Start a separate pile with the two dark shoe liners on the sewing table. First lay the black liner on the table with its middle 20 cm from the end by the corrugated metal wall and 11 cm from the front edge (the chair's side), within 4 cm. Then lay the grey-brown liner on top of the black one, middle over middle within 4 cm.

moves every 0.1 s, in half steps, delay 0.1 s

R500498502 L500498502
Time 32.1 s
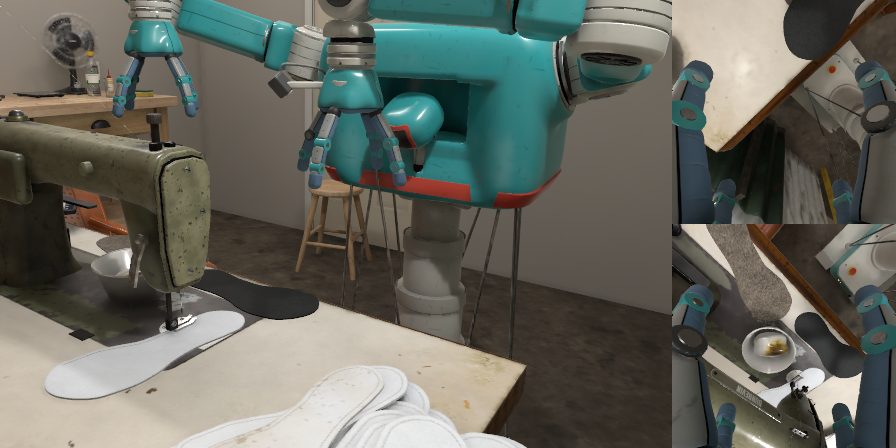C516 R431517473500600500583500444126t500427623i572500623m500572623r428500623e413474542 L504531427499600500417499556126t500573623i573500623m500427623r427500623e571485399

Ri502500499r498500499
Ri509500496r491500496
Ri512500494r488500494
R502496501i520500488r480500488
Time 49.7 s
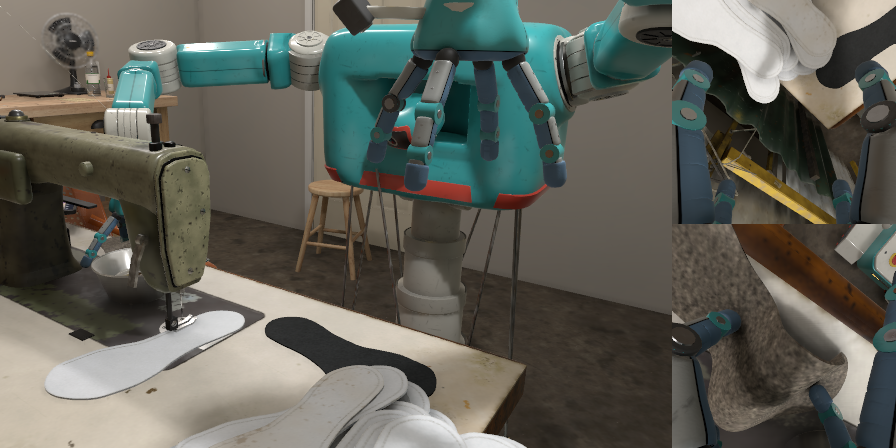C516 R418580474499600500571500429068t500452623i591500613m500534621r408500612e409504543 L523515359499600501417499556126t500573623i573500623m500427623r427500623e583480396

Rt500521496i494500504m500484495r506500504
R505514503t500521495m500483495r506500504
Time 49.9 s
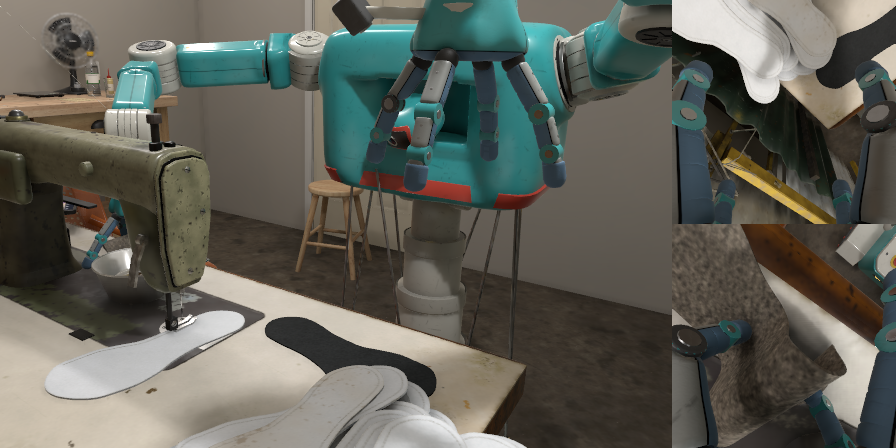C516 R418580474499600500571501429047t500463621i588500615m500523618r411500614e409505543 L523516359499600501417499556126t500573623i573500623m500427623r427500623e583480396

R503502505t500517496m500484495r506500504
R503488505500498498500t500514497i496500502m500486496r506500503
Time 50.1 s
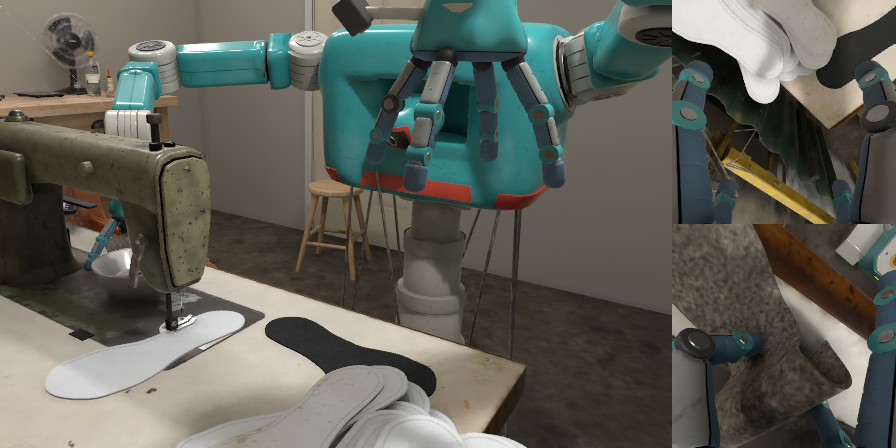C516 R418580474499600500571501429030t500473619i584500618m500517616r414500616e409505543 L523516359499600501417499556126t500573623i573500623m500427623r427500623e583480396

R504468507t500511498i496500502m500487496r506500503
R509452510500496502500t500510497i496500502m500488495r506500503
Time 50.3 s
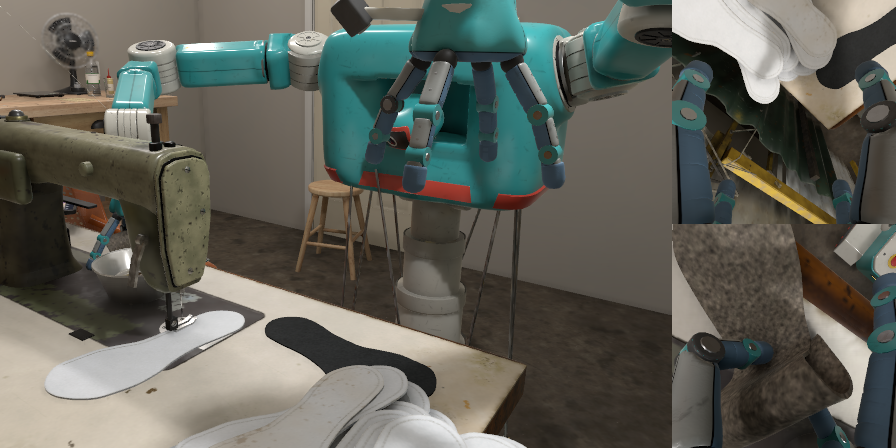C516 R418579475500600500571500430016t500481618i582500619m500510615r415500617e409504544 L523516358499600501417499556126t500573623i573500623m500427623r427500623e583480396

R517432512503490503500t500511497i496500502m500488495r506500503
R526412513505484505500t500511497i496500502m500487495
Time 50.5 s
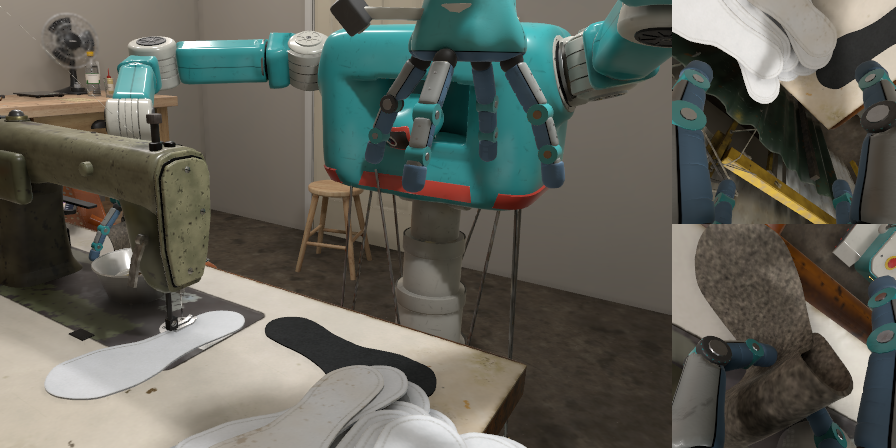C516 R419575475499600500572501431008t500485618i580500620m500506614r418500618e409502545 L523516358499600501417499556126t500573623i573500623m500427623r427500623e583480396

R537400510506480507500t500511496m500487494
R548404505506480507500t500512495m500486493r504500502e503454487 Le502500500
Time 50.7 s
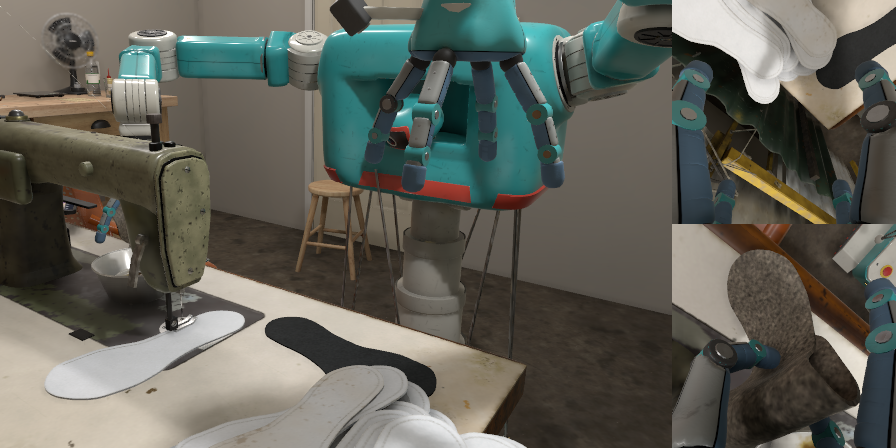C516 R421566477497600502576503435003t500487618i578500621m500504615r420500619e409497546 L523516358499600501417499556126t500573623i573500623m500427623r427500623e583480396

R547422499505484505500t500513494m500485492
R540442497505488505500t500514494i499500500m500485492
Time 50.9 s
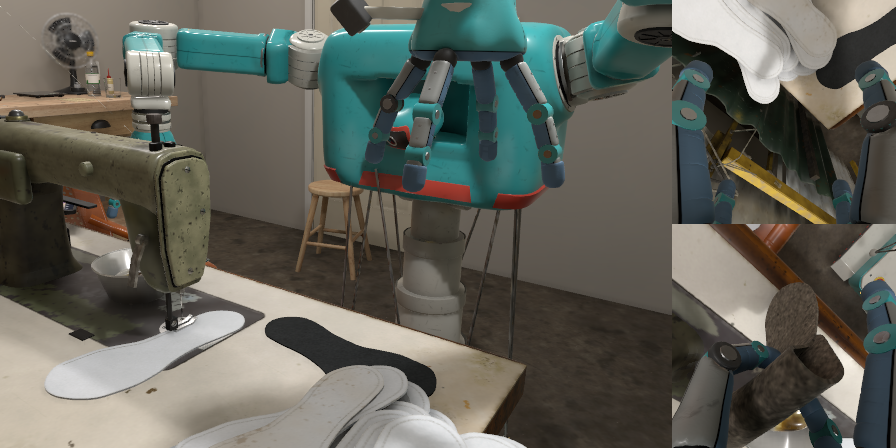C516 R426555477494600503580507441000t500488619i577500622m500502615r421500620e409492545 L523515358499600501417499556126t500573623i573500623m500427623r427500623e583480396

R524468498503492503500t500515492m500484490r503500502
R510486500t500516492m500483489r503500502
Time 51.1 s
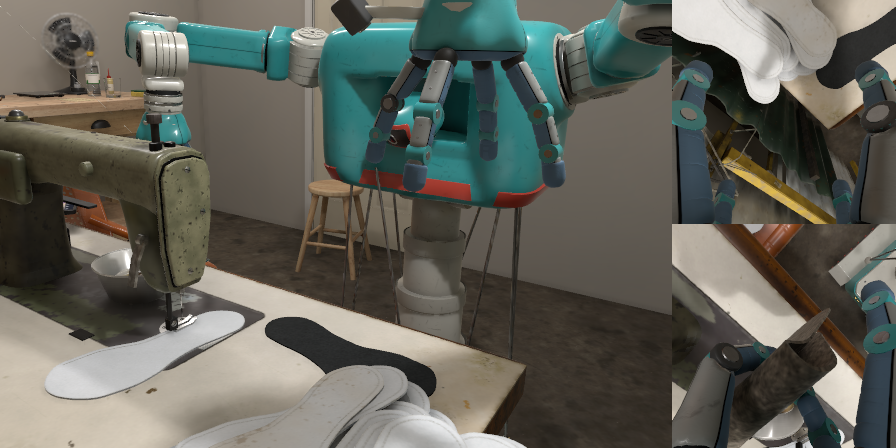C516 R430549477492600505583510445000t500489620i576500622m500502617r422500620e410490542 L523516358499600501417499556126t500573623i573500623m500427623r427500623e583480396

Rt500517490m500481487
R500498500
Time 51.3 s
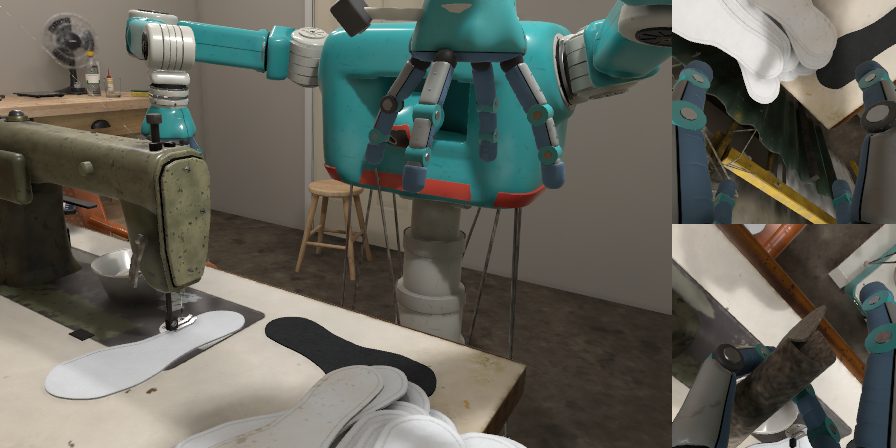C516 R432548477491599505584510446000t500489621i575500622m500502618r422500621e410489542 L523516358499600501417499556126t500573623i573500623m500427623r427500623e583480396

hold
Rm500480485
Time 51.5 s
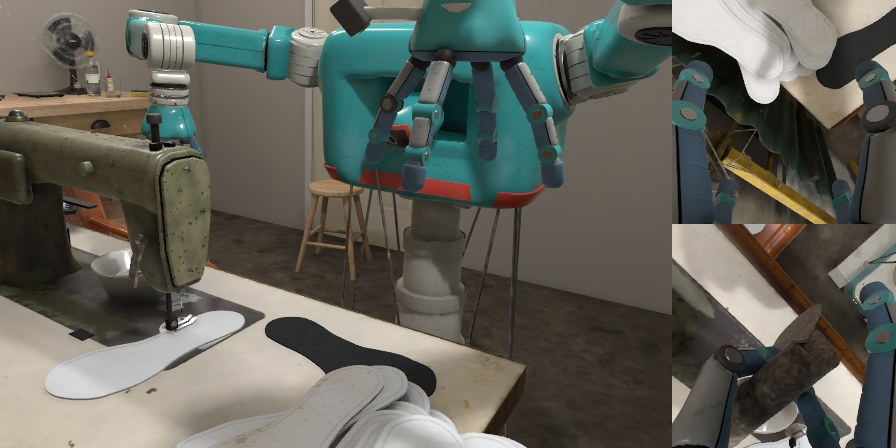C516 R432548477491599505584510446000t500489622i575500622m500503619r422500621e410489541 L523516358499600501417499556126t500573623i573500623m500427623r427500623e583480396

Rt500517489
hold
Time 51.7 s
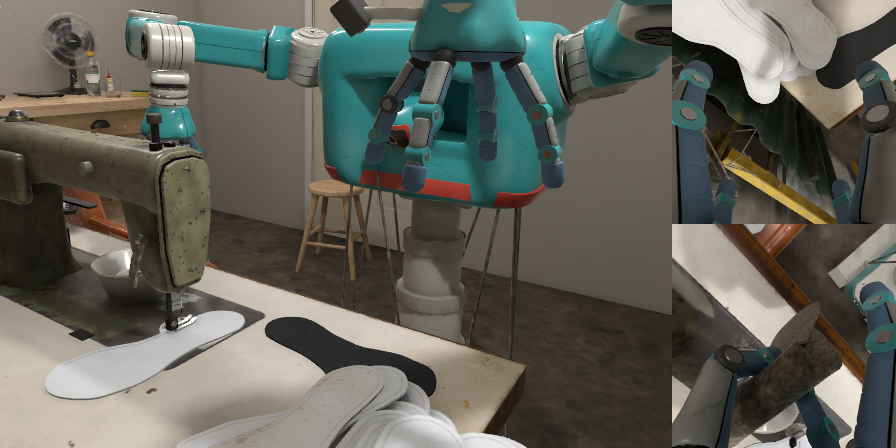C516 R431548477491599505584510446000t500489622i575500622m500503619r423500621e410489541 L523516358499600501417499556126t500573623i573500623m500427623r427500623e583480396

hold
R513498493500494502500
R529498483499488504500
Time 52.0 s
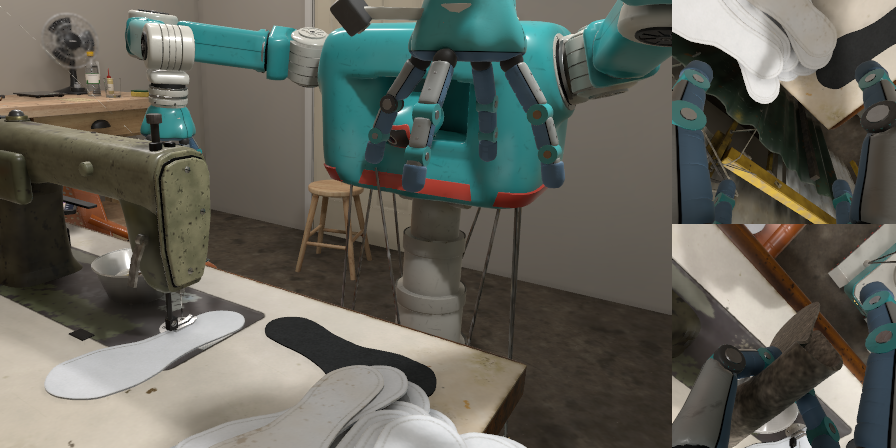C516 R432548476491599505584510447000t500489622i575500622m500503619r423500621e410489541 L523516358499600501417499556126t500573623i573500623m500427623r427500623e583480396

R550498470496486509500
R566496458495486514500
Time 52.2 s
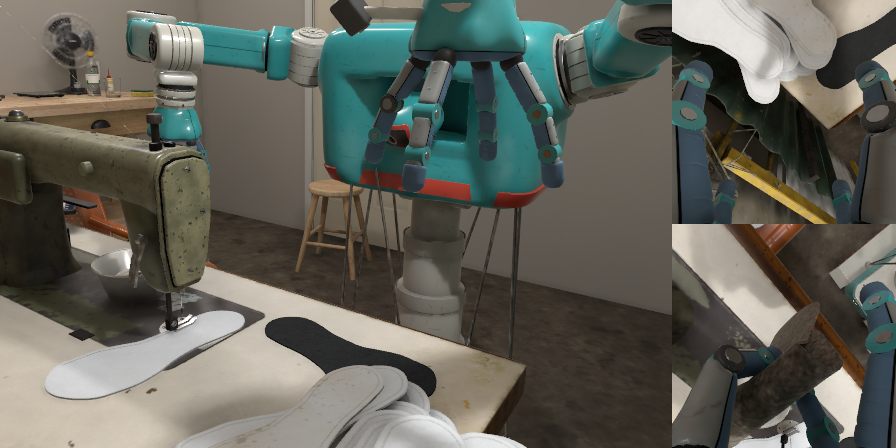C516 R435548474489599504586512451000t500489622i575500622m500503619r423500621e410490538 L523516358499600501417499556126t500573623i573500623m500427623r427500623e583480396

R577496451493486516500
R582498446494488518500e530498401
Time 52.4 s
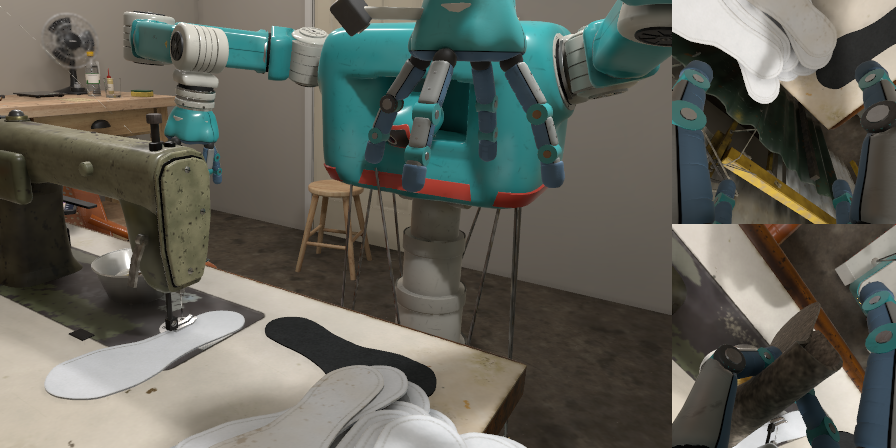C516 R443548469483599501588516455000t500489622i575500622m500503619r423500621e411491531 L523516358499600501417499556126t500573623i573500623m500427623r427500623e583480396

R586500445494490518500e543500393
R586498445492492518500e552504396
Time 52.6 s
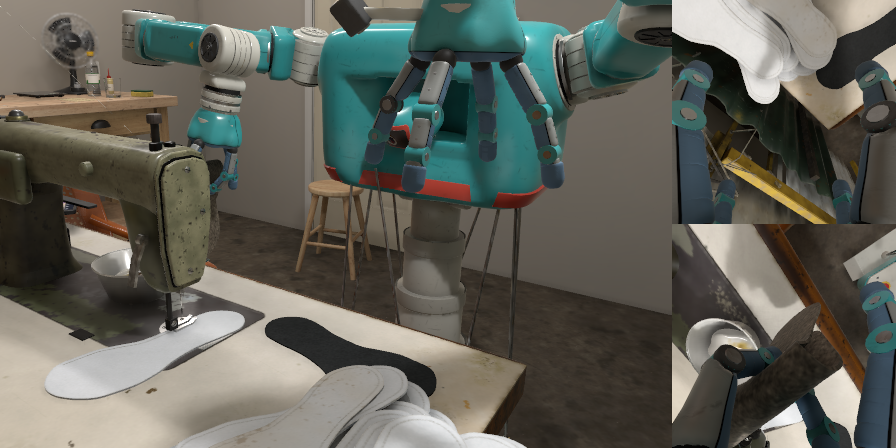C516 R452548462476597498589521459000t500489622i575500622m500503619r423500621e414491520 L523516358499600501417499556126t500573623i573500623m500427623r427500623e583480396

R586498445492494518500e562500397
R584498446492498518500
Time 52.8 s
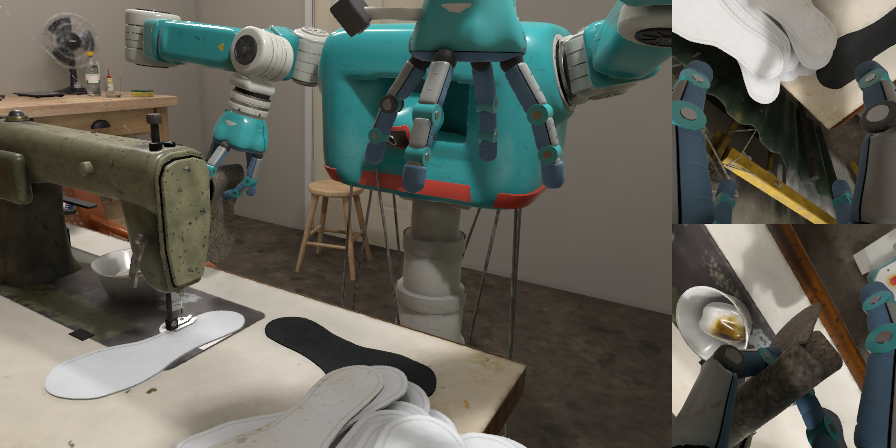C516 R461548456470595495588526460000t500489622i575500622m500503619r423500621e420491508 L523516358499600501417499556126t500573623i573500623m500427623r427500623e583480396

R585498441491500516500e581478407
R579500441491502516500e589476416
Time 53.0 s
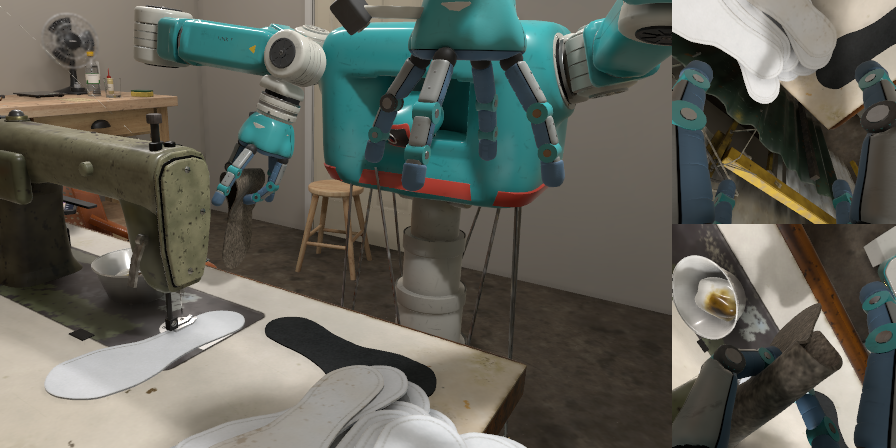C516 R470548450464593492586530460000t500489622i575500622m500503619r423500621e428491498 L523516358499600501417499556126t500573623i573500623m500427623r427500623e583480396

R562500430493504516500e588488428
R546502415493506514500
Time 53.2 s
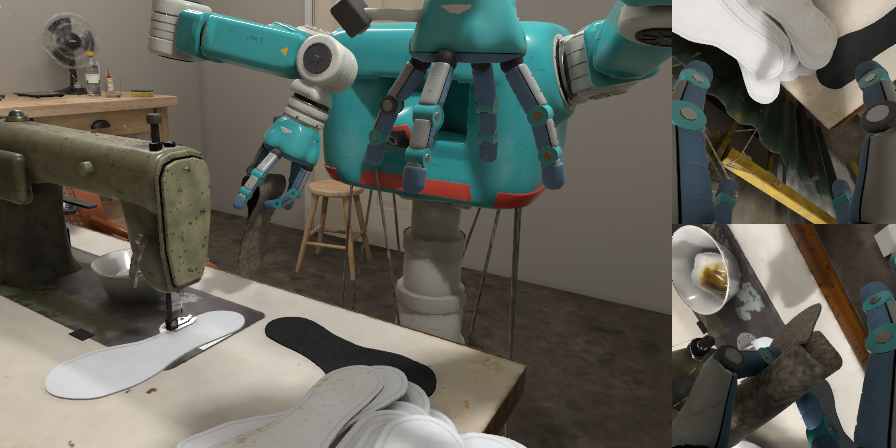C516 R478548443458590490584535458000t500489622i576500622m500503619r423500621e437488488 L523516358499600501417499556126t500573623i573500623m500427623r427500623e583480396

R525504406494508510500
R509504406497510505500
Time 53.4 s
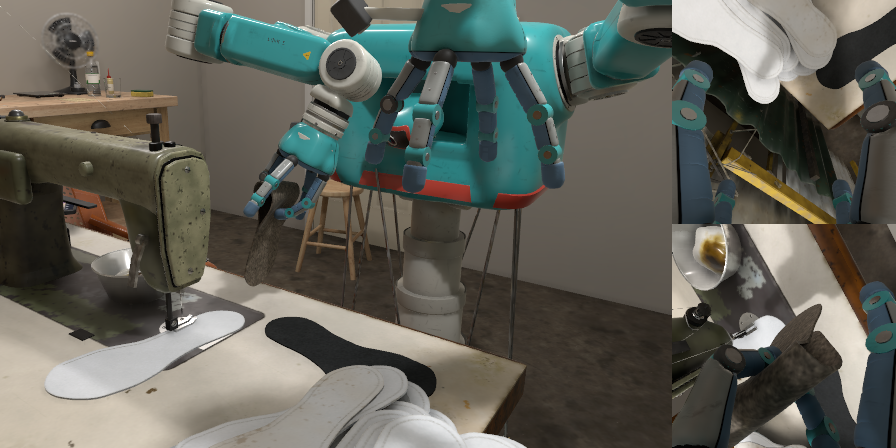C516 R482549433453588490581538455000t500489622i576500622m500502619r423500621e447488481 L523516358499600501417499556126t500573623i573500623m500427623r427500623e583480396

R501504416499512502500
R500504428498514500500
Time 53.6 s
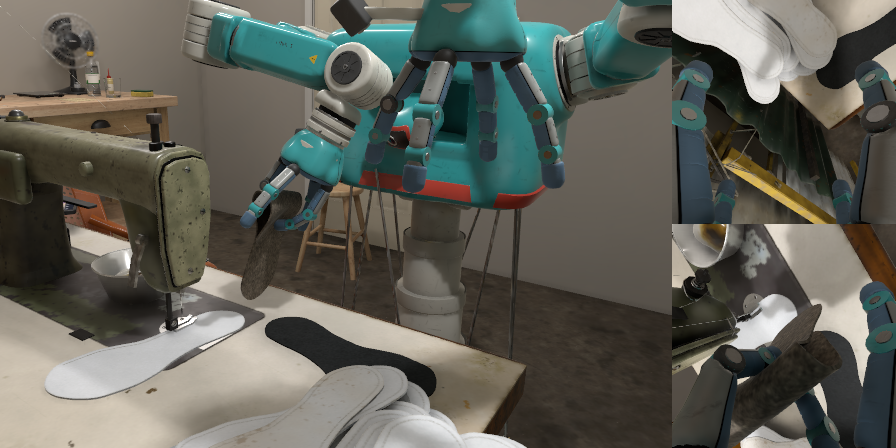C516 R482550423452587491578539451000t500489622i576500622m500502619r423500621e454489477 L523516358499600501417499556126t500573623i573500623m500427623r427500623e583480396

R511510448498510500500
R525518467
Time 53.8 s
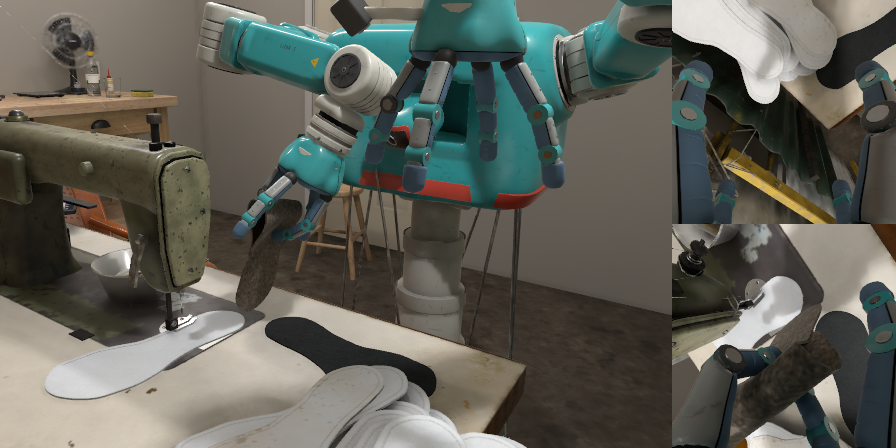C516 R482550416451587494576539447000t500489622i576500622m500502619r423500621e460491474 L523516358499600501417499556126t500573623i573500623m500427623r427500623e583480396

R537524475498502499500
R541526474496500493500
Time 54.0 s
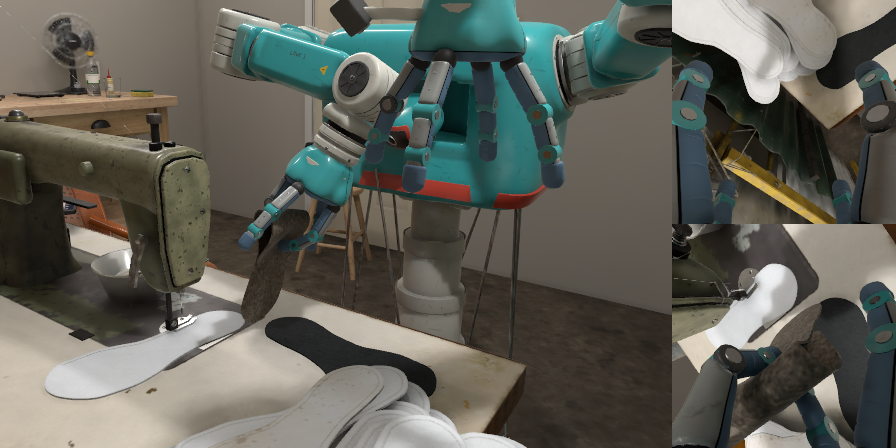C516 R486553413451587494575539447000t500489622i576500622m500502619r423500621e466494472 L523516358499600501417499556126t500573623i573500623m500427623r427500623e583480396

R541530474494496483500
R538532477494494473500
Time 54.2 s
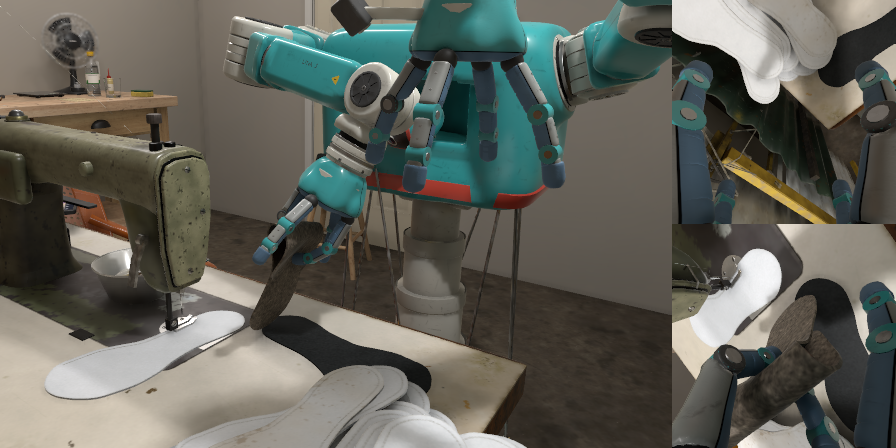C516 R490556410455589493577535446000t500489622i576500622m500502619r423500621e471496471 L523516358499600501417499556126t500573623i573500623m500427623r427500623e583480396

R530534481494494464500
R523536484491492463500
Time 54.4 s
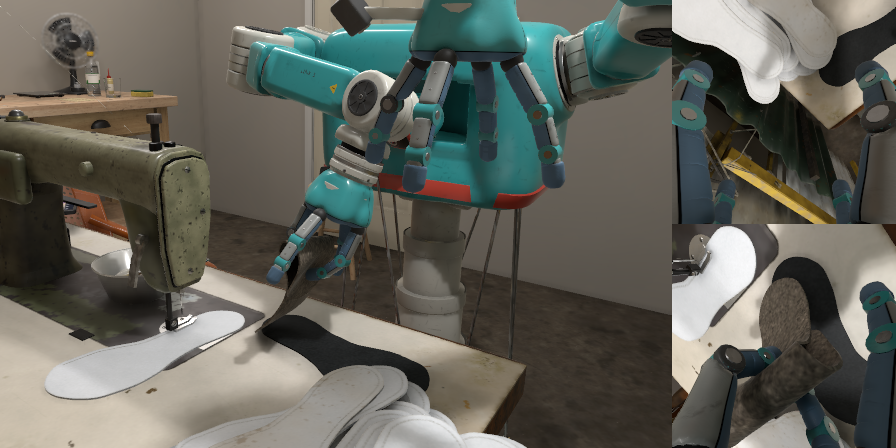C516 R494560407465593490581525448000t500489622i576500622m500503619r423500621e472499471 L523516358499600501417499556126t500573623i573500623m500427623r427500623e583480396

R516536490491494463500
R513534493491494463500
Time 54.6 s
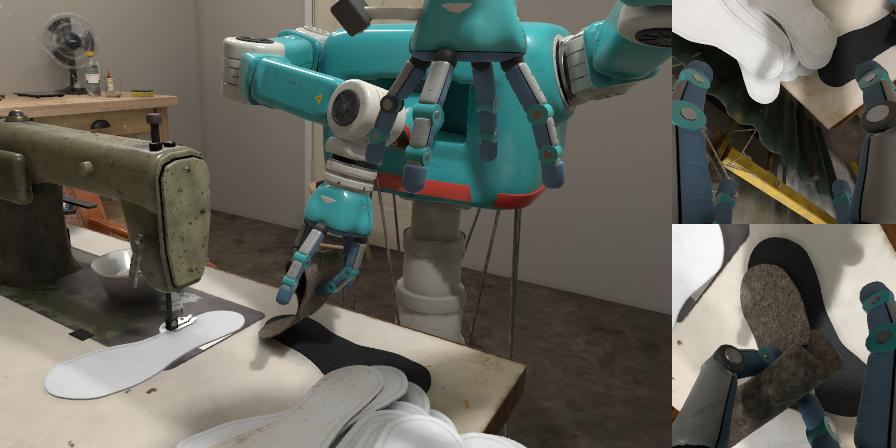C516 R497565405479597486585512449001t500489622i576500622m500503619r423500621e469503472 L523516358499600501417499556126t500573623i573500623m500427623r427500623e583480396

R513530493491494461500
R513526493491496461500
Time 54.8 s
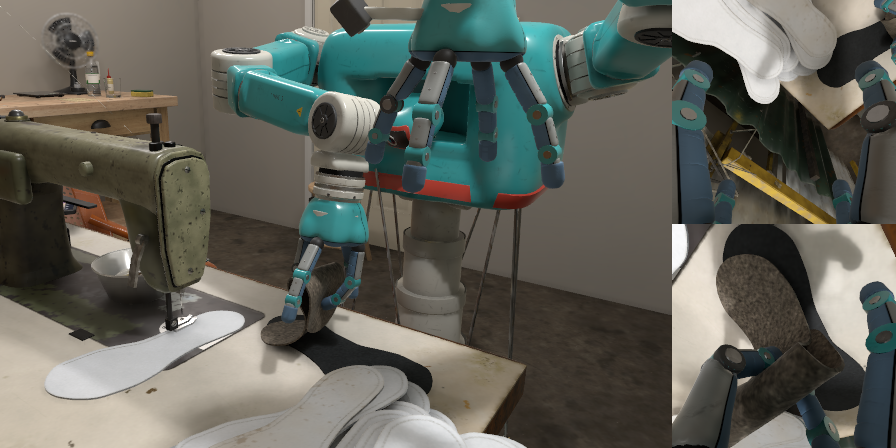C516 R498569404493598483587498451001t500489622i576500622m500503620r423500621e464507473 L523516358499600501417499556126t500573623i573500623m500427623r427500623e583480396

R523524484488496466500t500506496i504500498m500491494r498500499
R540526476484496469500t500476505i511500494m500526507r489500494
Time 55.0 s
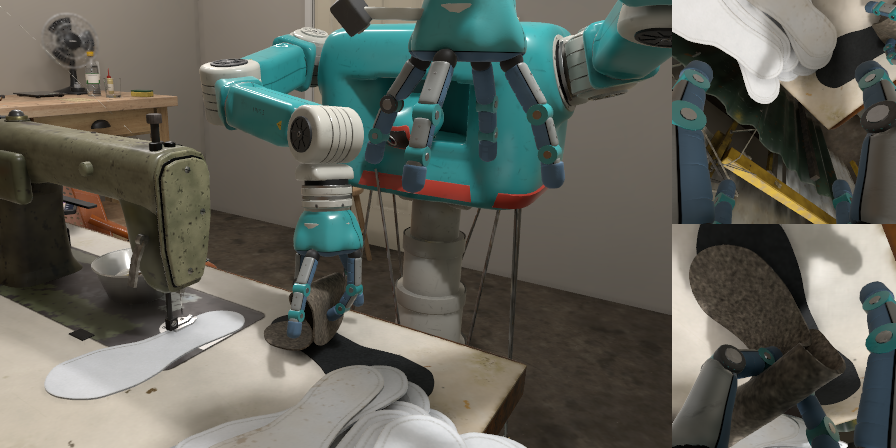C516 R500572403507598480586484452001t500489622i576500622m500503620r423500621e460511475 L523516358499600501417499556126t500573623i573500623m500427623r427500623e583480396

R545518473485496473500t500452503i516500491m500557505r489500493
R540508476489496478500t500448500i514500491m500559503r488500492
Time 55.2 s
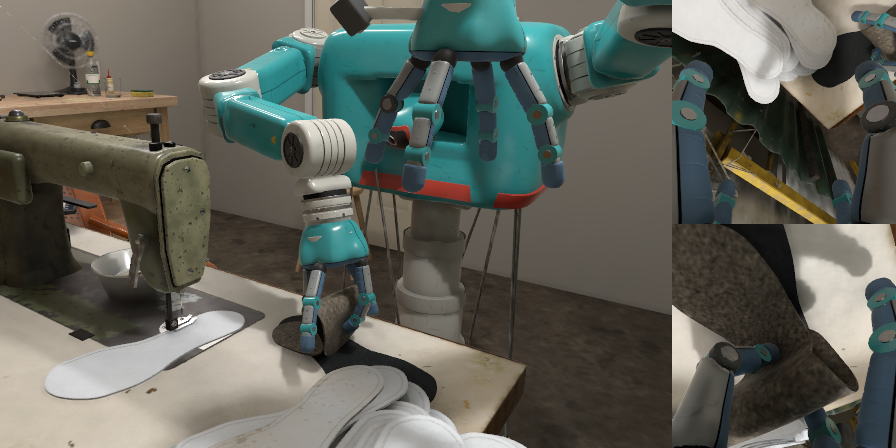C516 R505574400518595474585472455021t500479625i581500619m500513623r417500618e460515476 L523516358499600501417499556126t500573623i573500623m500427623r427500623e583480396

R536496477491498488500t500453493i511500492m500556492r487500490
R532494480t500465490m500538487r491500493
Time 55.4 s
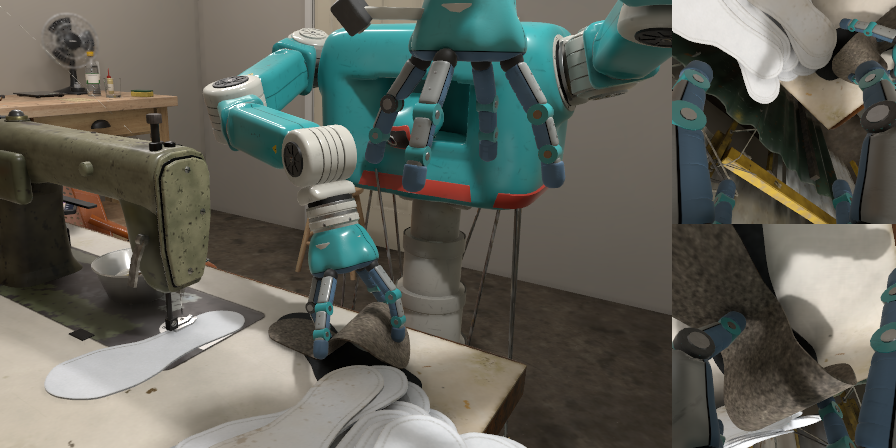C516 R510574397525592471583464458094t500447626i591500613m500555627r411500614e461518477 L523516359499600501417499556126t500573623i573500623m500427623r427500623e583480396

R530494481500500502500t500474490m500515494
R528492481t500484492m500498501r499500499
